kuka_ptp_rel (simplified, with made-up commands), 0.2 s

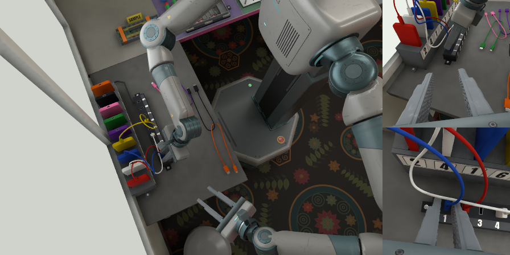R joints 65 0 -92 87 39 -87 91, 613 129 66, 44 -1 -90, -2 -100 0, 19. L joints 63 81 -89 108 138 -34 -78, 533 345 188, 34 -75 -57, -91 -41 0, 43. Torso joints 801. Base. Camera 609 388 1226, -12 -27 -96, -91 42 0

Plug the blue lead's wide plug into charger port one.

R: PTP_REL {A1 0.12, A2 -0.11, A3 -0.01, A4 -0.17, A5 0.19, A6 -0.17, A7 -0.21}
L: PTP_REL {A1 0.03, A2 -0.07, A3 -0.01, A4 -0.06, A5 -0.05, A6 -0.03, A7 0.08}
